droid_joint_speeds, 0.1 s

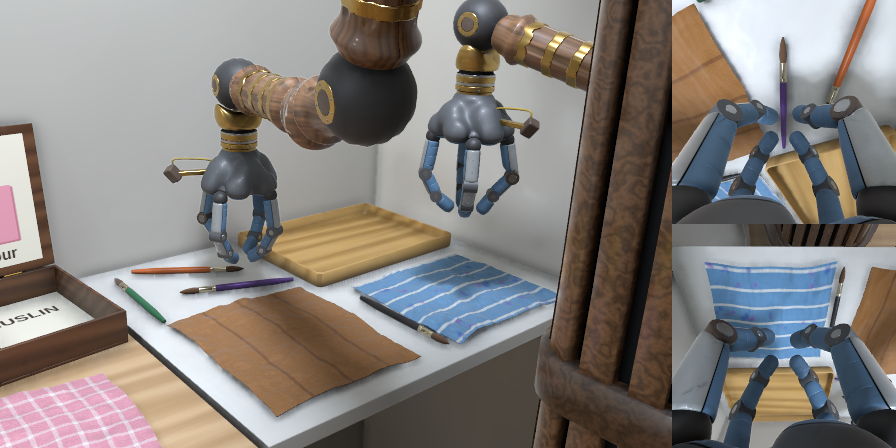R joints -8 -22 -1 127 0 -105 -36, 359 -191 176, 0 0 -100, 71 71 0, 34, tips 0 -30 177, 24 0 176, 0 24 176, -24 0 176. L joints -35 15 23 75 -6 -89 -143, 620 69 70, 0 0 -100, 91 42 0, 33, tips 0 28 177, 24 0 175, 0 -24 175, -24 0 175. Torso joints 623. Camera -353 691 516, 72 -62 -32, -64 -77 3

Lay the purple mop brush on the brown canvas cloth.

[-0.01, 0.01, -0.02, 0.00, -0.01, -0.01, 0.02, 0.77, 0.000, 0.000, 0.000, 0.000, 0.000, 0.000, 0.000, 0.000, 0.000, 0.000, 0.000, 0.000, 0.00, 0.00, -0.01, 0.00, 0.00, -0.01, 0.00, 0.77, 0.000, 0.000, 0.000, 0.000, 0.000, 0.000, 0.000, 0.000, 0.000, 0.000, 0.000, 0.000, 0.000]
